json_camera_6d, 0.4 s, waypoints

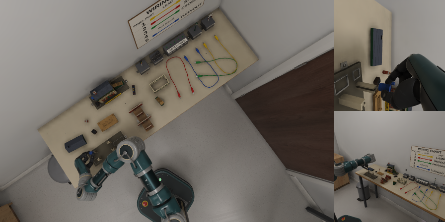R -407 231 1175, 30 -57 76, -90 -45 2, 3, tips 15 35 124, 16 61 125, 7 45 63, -10 43 56, -22 41 51. Base. Camera 1277, 0 -10 -99
{"arm": {"position": [-0.407, 0.231, 1.175], "rotation": [-0.326, 0.690, 0.646, -0.895, -0.445, 0.023], "gripper": 0.003, "thumb": [0.015, 0.035, 0.124], "index": [0.016, 0.061, 0.125], "middle": [0.007, 0.045, 0.063], "ring": [-0.010, 0.043, 0.056], "little": [-0.022, 0.041, 0.051]}, "base": [0.000, 0.000, 0.000]}

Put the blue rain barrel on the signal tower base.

{"arm": {"position": [-0.427, 0.246, 1.212], "rotation": [-0.325, 0.692, 0.645, -0.898, -0.440, 0.020], "gripper": 0.000, "thumb": [0.017, 0.047, 0.120], "index": [0.017, 0.050, 0.122], "middle": [0.007, 0.045, 0.063], "ring": [-0.010, 0.043, 0.055], "little": [-0.021, 0.041, 0.051]}, "base": [0.000, -0.001, -0.001]}
